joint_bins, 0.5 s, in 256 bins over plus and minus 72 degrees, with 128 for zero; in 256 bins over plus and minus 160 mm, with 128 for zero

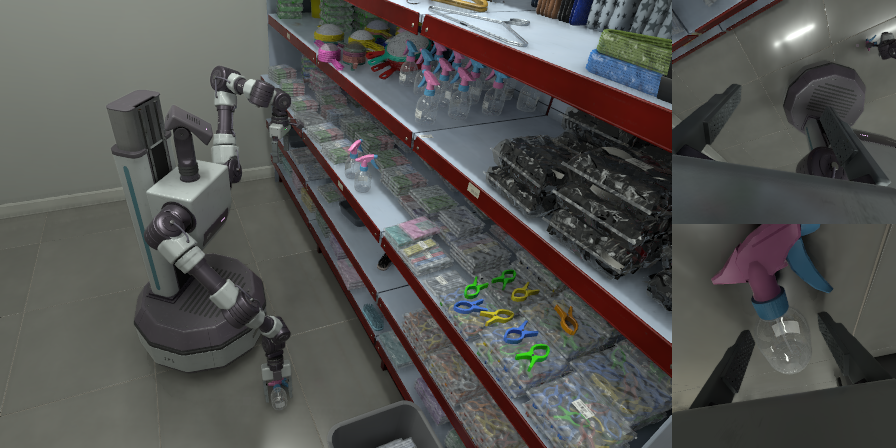R joints 51 10 -124 51 -47 -35 24, 454 -242 26, 23 -41 -88, 86 50 -1, 81. L joints 18 146 17 125 -79 65 131, 251 348 767, 0 0 -100, 0 -100 0, 104. Torso joints 222. Camera 879 -1138 1592, -20 78 -59, 96 28 4

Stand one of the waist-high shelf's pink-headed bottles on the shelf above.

127 127 128 125 130 129 126 200 128 128 128 128 128 128 128 255 128
